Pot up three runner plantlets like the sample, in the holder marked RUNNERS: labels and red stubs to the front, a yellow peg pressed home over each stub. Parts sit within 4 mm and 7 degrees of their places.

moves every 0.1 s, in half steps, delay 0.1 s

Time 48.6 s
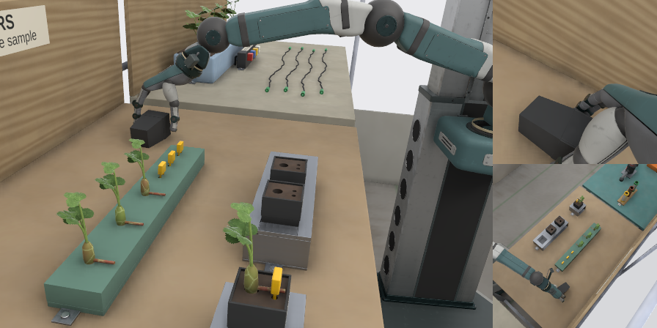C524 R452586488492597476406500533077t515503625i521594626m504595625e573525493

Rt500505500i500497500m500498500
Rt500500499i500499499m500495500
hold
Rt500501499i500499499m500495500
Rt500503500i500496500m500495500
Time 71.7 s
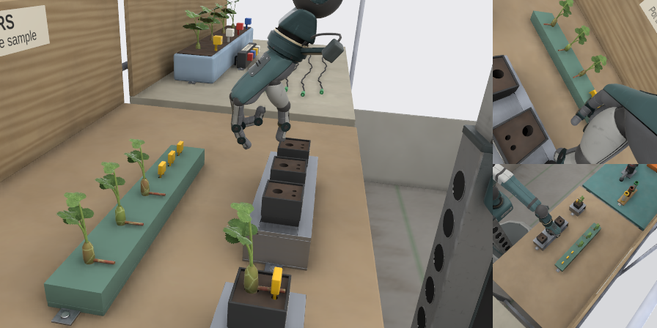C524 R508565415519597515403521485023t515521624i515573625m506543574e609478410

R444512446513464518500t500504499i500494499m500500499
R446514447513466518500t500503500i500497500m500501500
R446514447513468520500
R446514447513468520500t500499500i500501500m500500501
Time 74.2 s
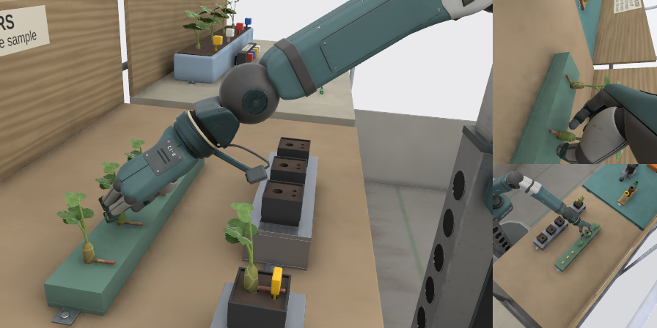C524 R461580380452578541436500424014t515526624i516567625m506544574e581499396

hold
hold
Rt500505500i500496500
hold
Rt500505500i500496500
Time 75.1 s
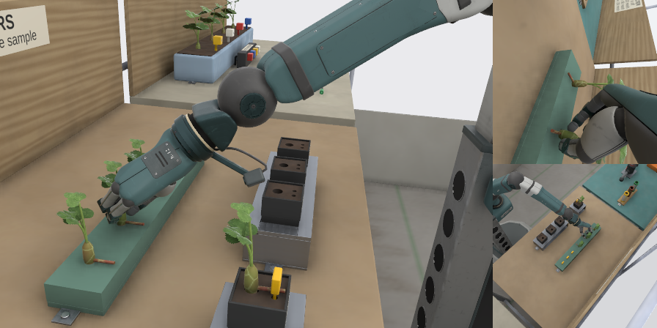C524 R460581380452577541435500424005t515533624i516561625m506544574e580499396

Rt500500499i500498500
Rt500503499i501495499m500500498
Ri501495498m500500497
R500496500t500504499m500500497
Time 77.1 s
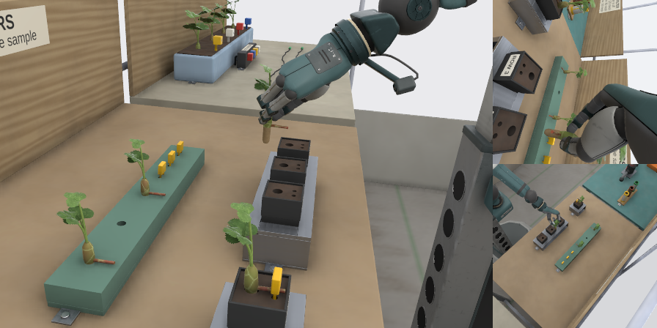C524 R512550405454576546427498431001t515535624i516558626m506544568e635471407

hold
hold
R500500502500500498500
hold
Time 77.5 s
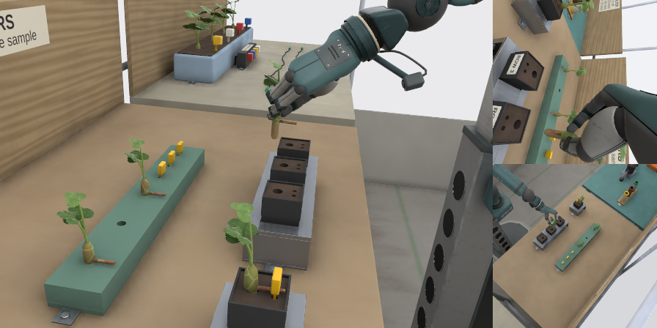C524 R514549406454575547427498432001t515535624i516558626m506544568e637471407

B505500503
B517500510
B532501519
B541501524
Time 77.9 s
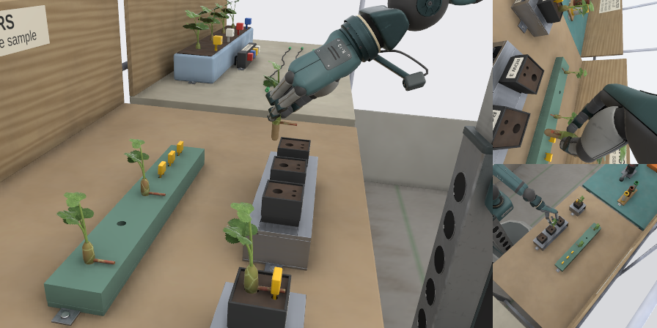C524 R514549402454576546427498431001t515535624i516558626m506544568e637471404

R501500496 B541501523
B531500516
R499500504 B514500508
Rt502503500
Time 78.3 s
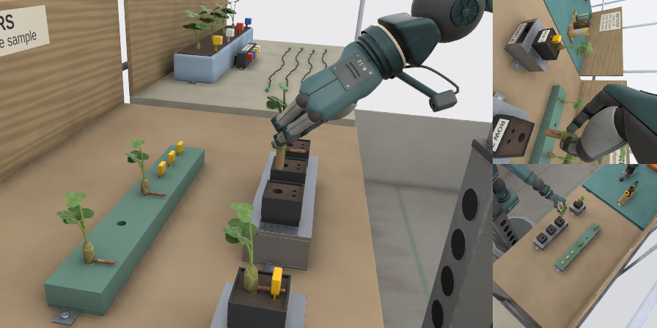C524 R514550376451576543432499427001t515535624i516558626m506544568e637471387

hold
hold
R501500496
hold
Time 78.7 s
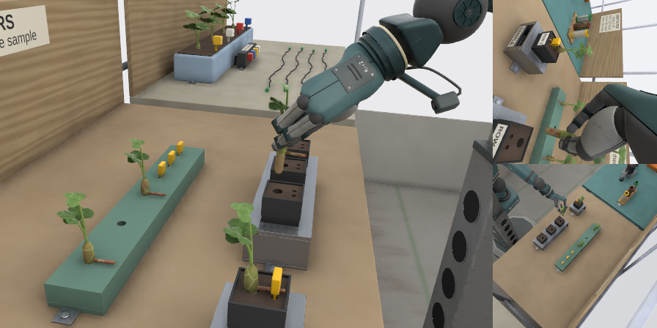C524 R514550376451576543432498426001t516535625i516558626m506544568e637471387

hold
Rt500504499
hold
hold
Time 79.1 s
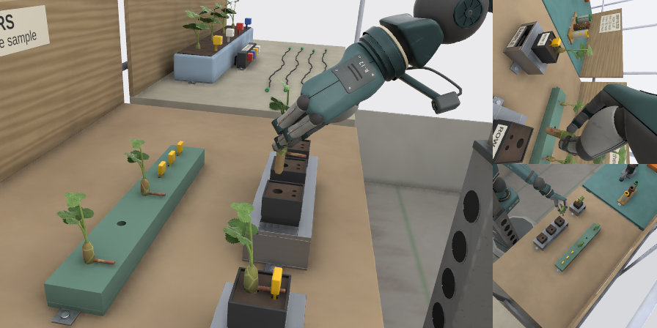C524 R514550376451576543432498426001t516535625i516558626m506544568e637471387

R500514514502502500500
R501530529502504500500
R501538529502504500500
R501536520502504500500
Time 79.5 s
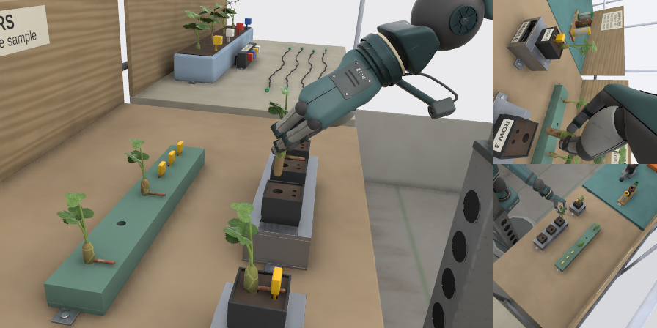C524 R514553379452575545431499427001t516535625i516558626m506544568e635471387

R500522512
hold
hold
hold
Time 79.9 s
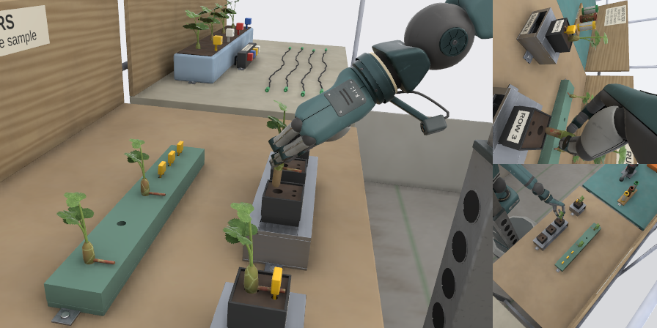C524 R514558382452575546430499429001t516535625i516558626m506544568e633471387

B501500500
B508500500
B518500500
B523500500
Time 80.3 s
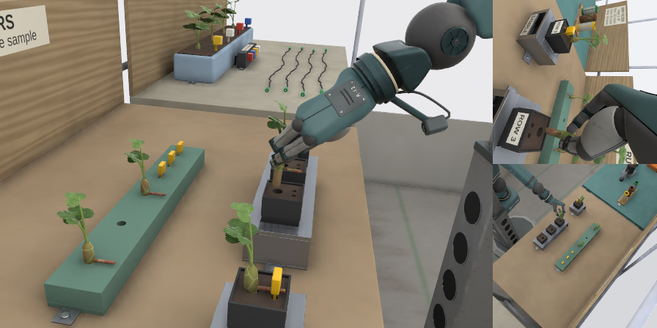C524 R514558380452575546430499429001t516535625i516558626m506544568e633471385

B516500500
hold
hold
hold
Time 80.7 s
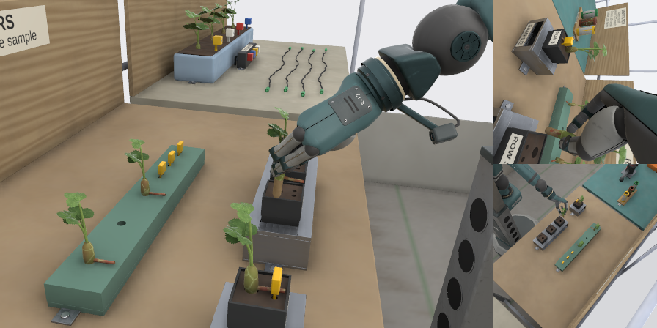C524 R514558375452575546430499429001t516535625i516558626m506544568e633471379

hold
hold
R500500514505500497500
R499502528509500493500
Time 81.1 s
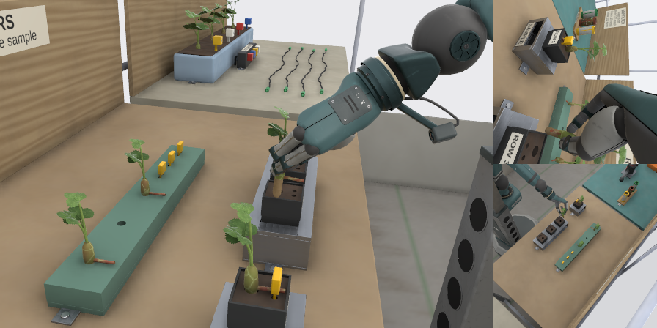C524 R514558375452575546430499429001t516535625i516558626m506544568e633471379

R500502535509500493500t499504499
R501502533509500493500
R501500520
hold
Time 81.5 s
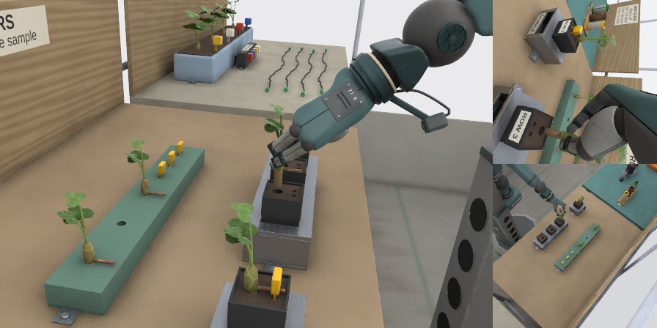C524 R514558382456574551430508429001t515535625i516558626m506544568e632471379

hold
hold
R500506502495506503500
R500512502489510506500
R498514500
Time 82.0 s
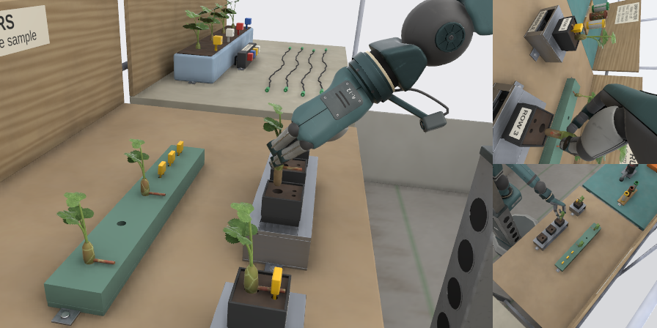C524 R514558382456574551429507430001t515535625i516558626m506544568e632471379

R500518500
R500524500
R500526500
R500526500
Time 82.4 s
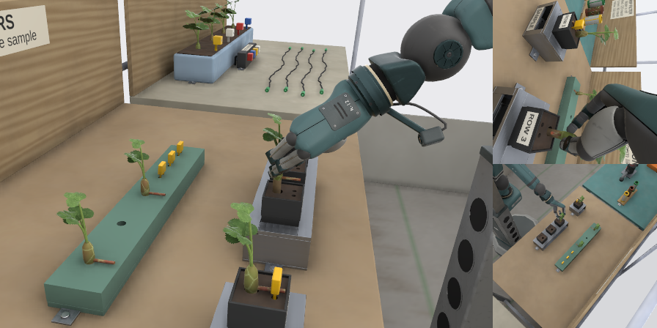C524 R514562382456575550427503432001t515535625i516558626m506544568e630472379

R500522500
R500514500
Rt502504499
hold
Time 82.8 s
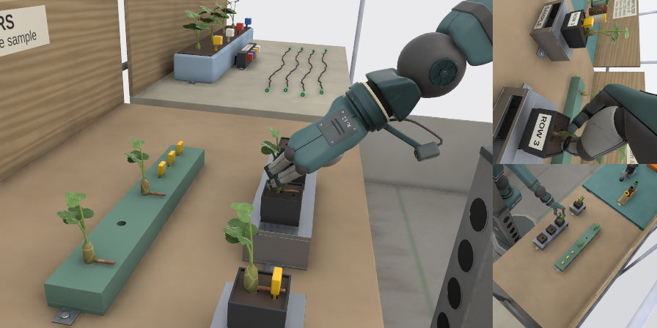C524 R514567382456575550427503432001t514535624i516558626m506544568e627472379

hold
Rt501503499i500498499
Rt500501500i500499500
Rt500499500i500501500
Rt500497500i500503500
Rt500495500i499505500
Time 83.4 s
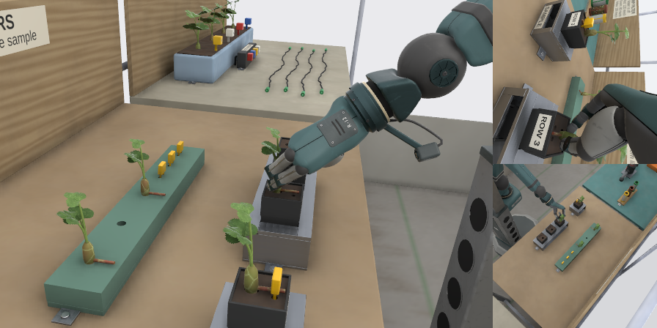C524 R514567382456575550427503432003t514534625i516559626m506544568e627472379

Rt500491500i499509500m500500502
Rt501494500i500507500m500499503
Ri500504500m500499504
Ri500501500
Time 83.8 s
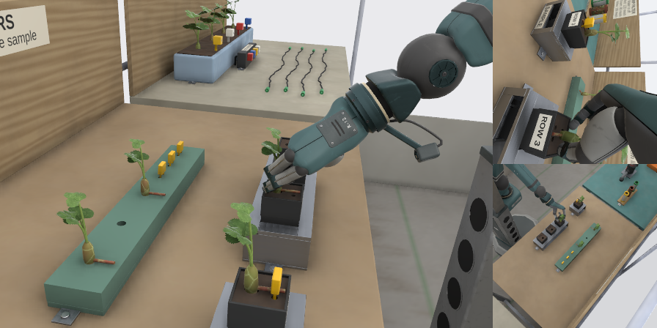C524 R514567382456575550427503432014t515527625i515567626m506543571e627472379

Rm500500502
Rm500501502
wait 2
R512480486500498500500
R519462471500494500500t500496500i500503500
R501458454500490502500
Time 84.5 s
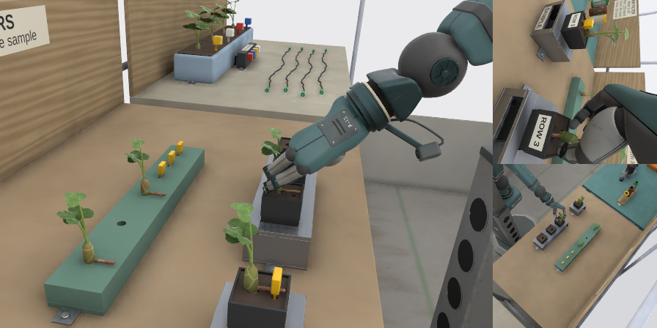C524 R515566381456575549428503431014t515526625i515568626m506544574e629472379

R471464441500486502500t500497500
R442474430502484500500
R426480421502484502500
R418482416501484504500
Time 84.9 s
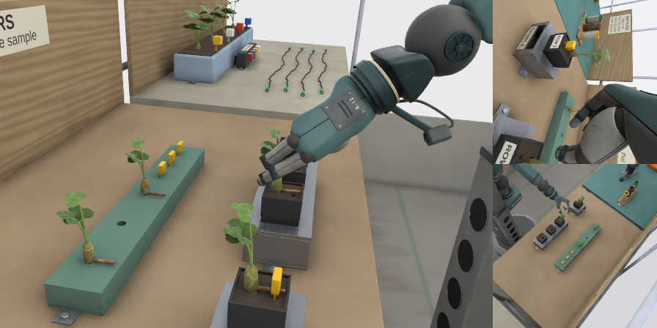C524 R510558369451574545434503425019t515523625i515570626m506544574e628472378

R419482414501484504500
R419480414501486504500
R419482414499486504500
R421482412499486504500
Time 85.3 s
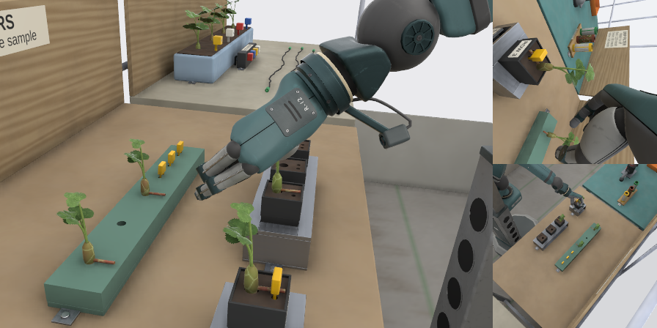C524 R492553352445573540443503418020t515523625i515570626m506544574e613476373

R423480411501486504500
R426478409501486504500
R426478407501488506500
R430478406499488506500
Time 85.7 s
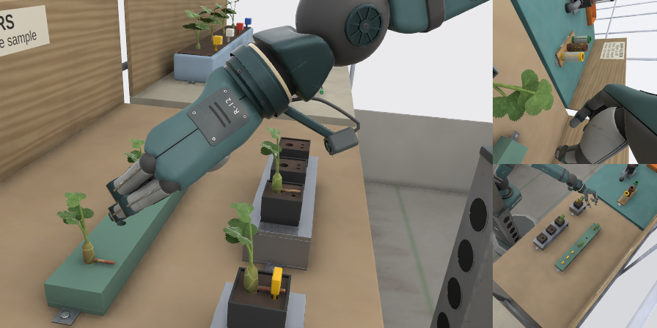C524 R474549333440571536451503413020t515523625i515570626m506544574e599484366

R432478404499488506500
R432478404501488506500
R436478409501488504500
R444480420501490504500
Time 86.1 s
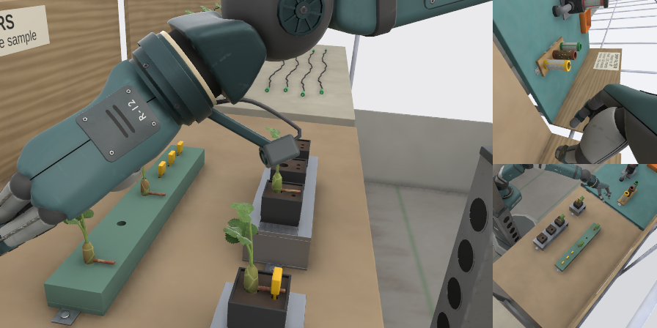C524 R459544313435569530459502409020t515523625i515570626m506544574e585497357

R458484436
R475492466499496504500
R492496487
hold
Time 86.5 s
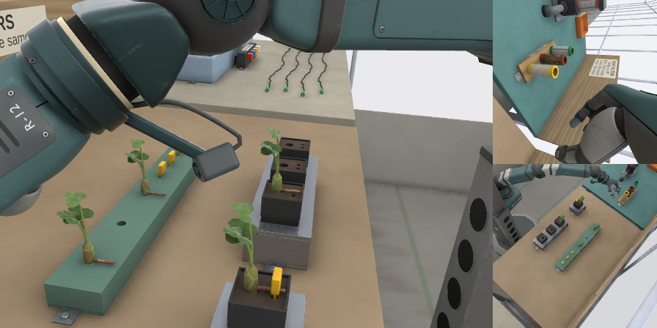C524 R450542300432568528464502407020t515523625i515570626m506544574e573515349

hold
hold
hold
B498500500
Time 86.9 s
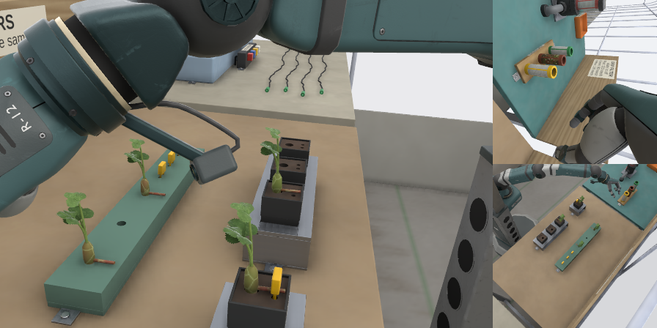C524 R450541299431568527464501407020t515523625i515570626m506544574e574515349

B493500499
B485500498
B477500497
B470500497
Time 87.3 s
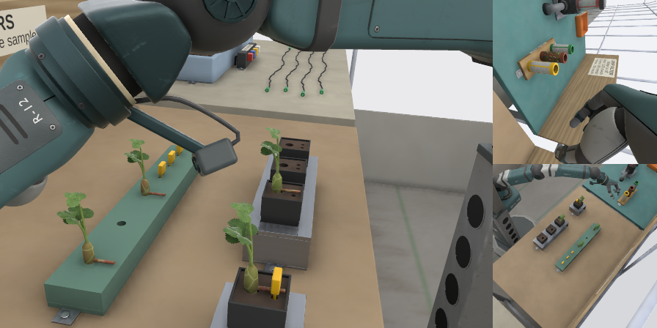C524 R450541304432567528464501407020t515523625i515570626m506544574e574515352

B463500496
B456500495
B450500494
B444500493
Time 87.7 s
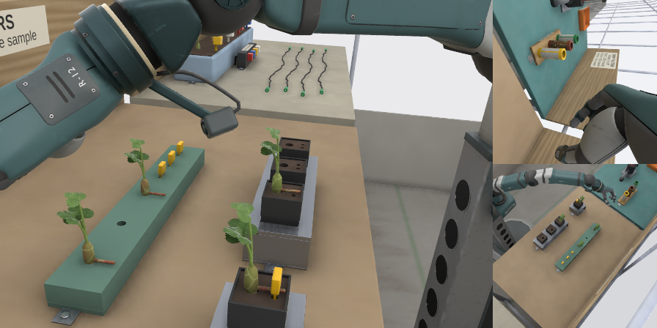C524 R450541324432567528463501407020t515523625i515570626m506544574e574515368

B440501492
B436501492
B433501494
B430500494
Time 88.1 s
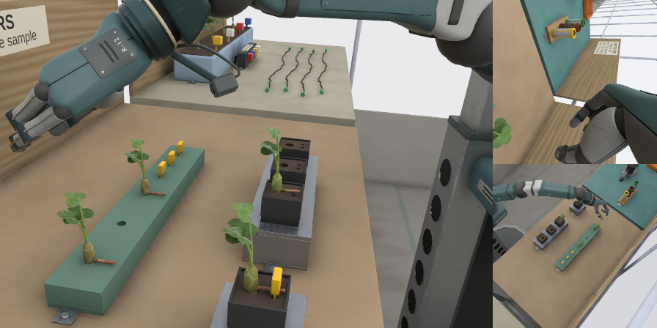C524 R449541355433567530460501408020t515523625i515570626m506544574e575515396

B429500493
B429501491
B429501491
B430501493
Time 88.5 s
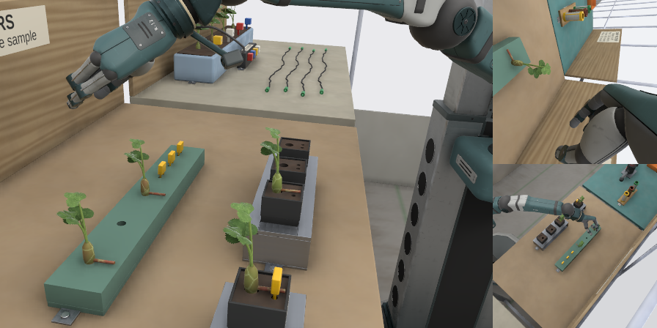C524 R450541391433567532458501409020t515523625i515570626m506544574e577515428

B432500494
B436500493
B439500493
B444501493
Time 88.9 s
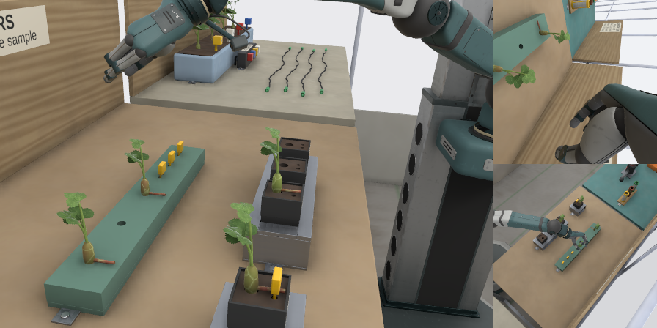C524 R452541423434567533457501410020t515523625i515570626m506544574e579515459

B449501494
B455500496
B461500497
B468500496
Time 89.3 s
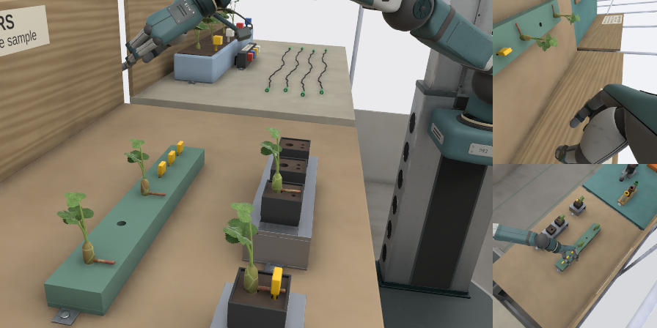C524 R454541448434568534455501411020t515523625i515570626m506544574e582515483

B476500496
B484500498
B491500499
hold
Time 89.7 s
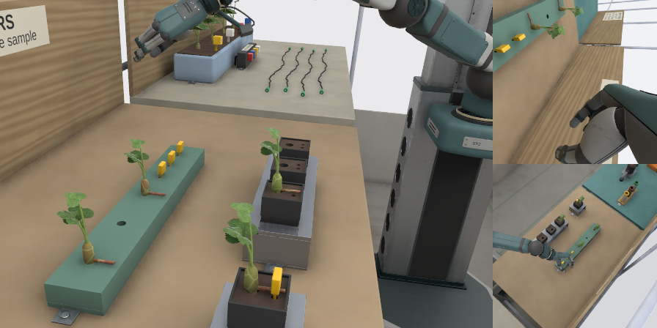C524 R455541459435567534454501411020t515523625i515570626m506544574e583515494

hold
hold
R509518479500496500500
R520538455500494500500
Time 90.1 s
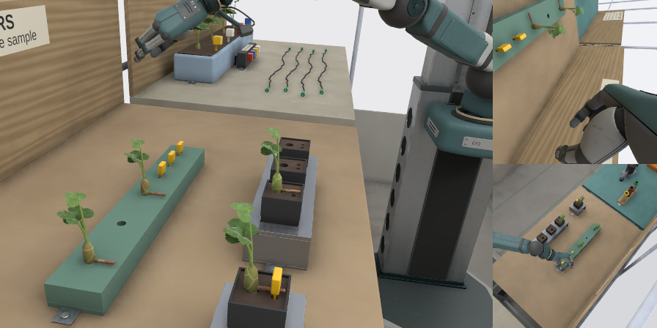C524 R455541459435567534454501411020t515523625i515570626m506544574e583515495

R530554430500490500500
R536566417500488500500
R539574409500486500500
R542576405500486500500
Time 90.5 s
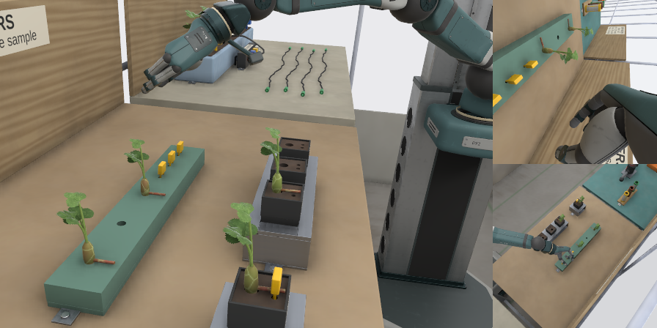C524 R461554443432568529462501408020t515523625i515570626m506544574e587512491

R541572407500486500500
R538568413500488500500
R530556430500490500500
R522540449500492500500
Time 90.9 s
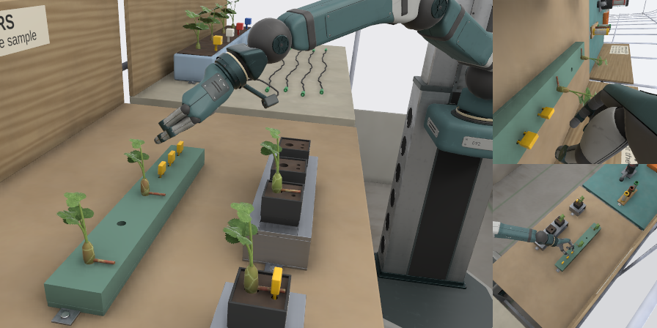C524 R469569424430567522471501404020t515523625i515570626m506544574e589515483

R513520470
R506506489
hold
hold
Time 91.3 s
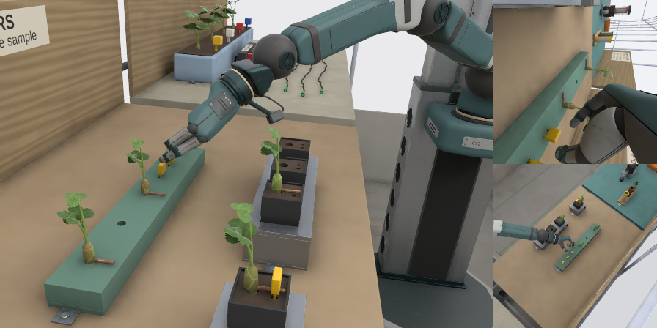C524 R472573419429567520474501404020t515523625i515570626m506544574e589517480

R496516499
R492532499
R486536502
R481526503500502502500
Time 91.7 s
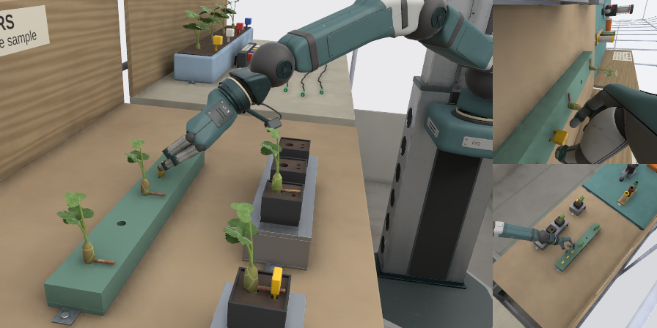C524 R470578419429567520474501404020t515523625i515570626m506544574e588519480

R487514504
hold
R500498500500500500500
hold
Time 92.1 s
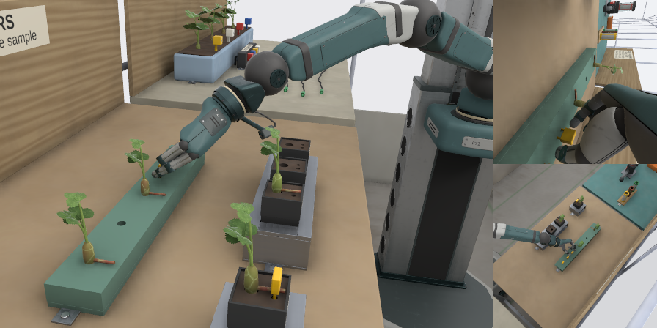C524 R468580420429567521473501404020t515523625i515570626m506544574e586523480

hold
Rt500506500i500495500
hold
Rt500506500i500494500
Rt500505500i500494500
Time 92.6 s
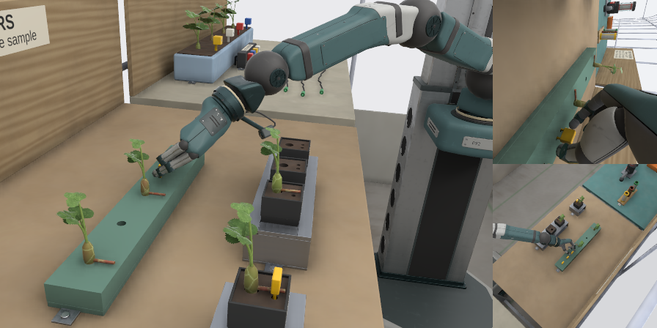C524 R468580419429567521473501404014t515527625i516567626m506544574e586523480

Rt500504500i500494500
Rt500504500i500494500
Rt501510497i502489497m500500499
Rt502521492i504479491m500500497
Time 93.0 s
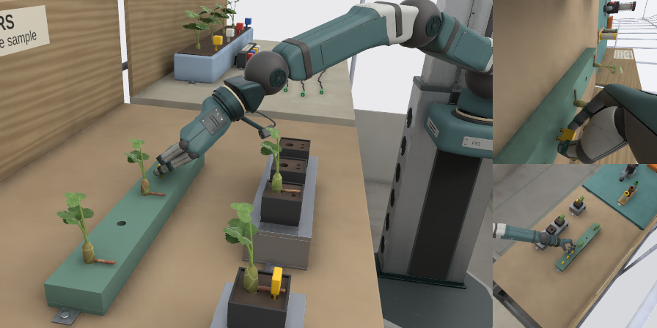C524 R468580419429567521473501404008t515530625i515562626m506544574e586523480

R500498500t503530487i505472486
R500480500t503529488m500500497
R502460500t503529488i504471487m500500497
R508450501m500500497
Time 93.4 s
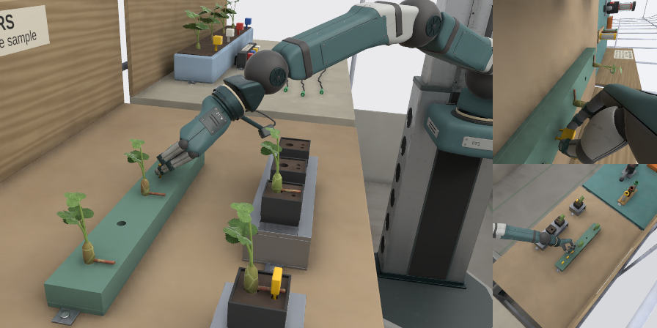C524 R468579419429567521473501404005t515532624i517561625m506544571e586522480

R518454499m500500497
R544458491500496498500
R575462486498494498500t504529488m500500497
R597462487498494498500
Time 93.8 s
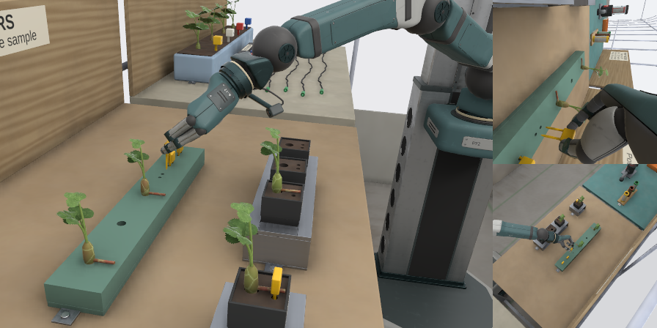C524 R473569419429567520474501403005t515532624i517561626m507544567e590514481

R606462493498492498500m500500497
R611466502498492498500
R614472510499494496500
R615476519501494496500m500501498
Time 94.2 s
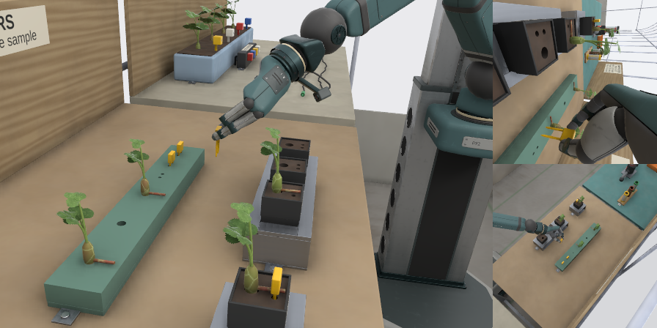C524 R495561417428568515479499402005t515532624i517561626m507544564e605495485

R614478524501494496500
R613478526500494498500
R613480528500494498500
R613480530501494496500
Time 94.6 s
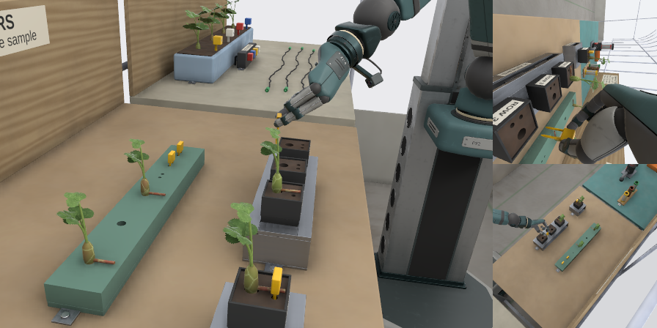C524 R520556422429569511484499401006t515532624i517561626m507545562e623481494

R607480529501492496500
R592484523500494498500
R572488518500494498500
R541494509
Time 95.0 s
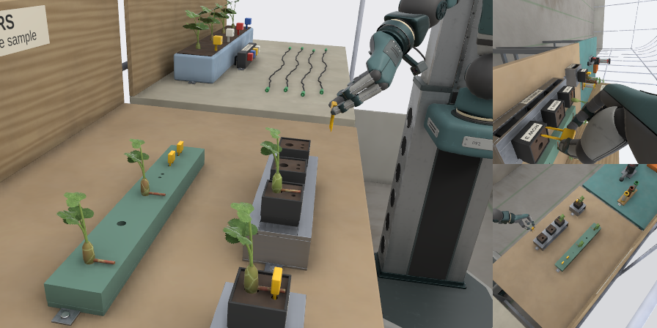C524 R543552428429570506490499401006t515532624i517561626m507545562e639473505

R514498502
Rt505529488
hold
hold
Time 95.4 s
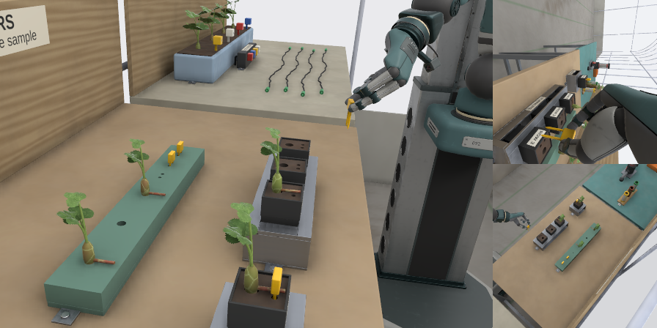C524 R548551429429570505492499400006t515532624i517561626m507545562e643472508

B506500498
R500500500 B519500495
B533500492
B544500489
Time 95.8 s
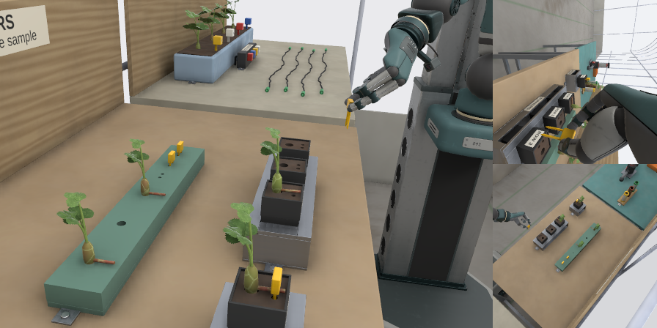C524 R547551427429570506491499400006t516532624i517561626m507545562e643472505

B552499487
B559499485
B562499486
B562499486
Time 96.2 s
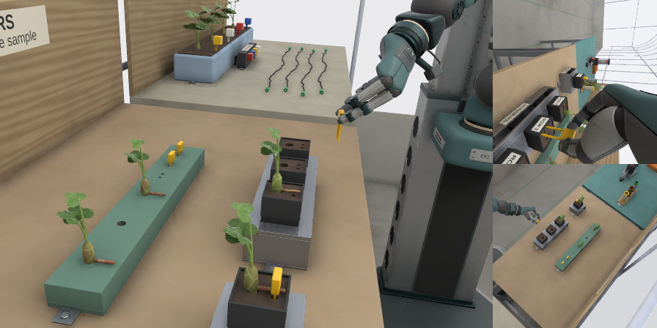C524 R539551409430570508487499401006t516532624i517561626m507545562e638472484

B559499486
B552499488
B542500490
B531500493
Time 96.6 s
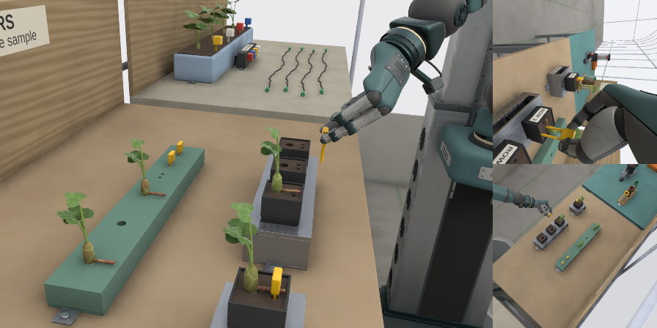C524 R530551391430571511483499401006t516532624i517561626m507545562e631472460

B518500495
hold
hold
hold
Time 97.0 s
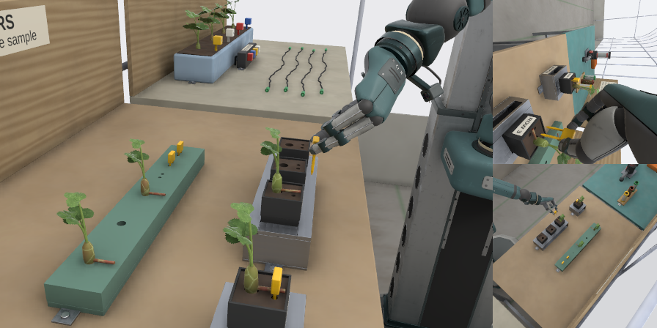C524 R526551382430571513481499402006t516532624i517561626m507545562e629472451

hold
hold
hold
R488512498496502501500
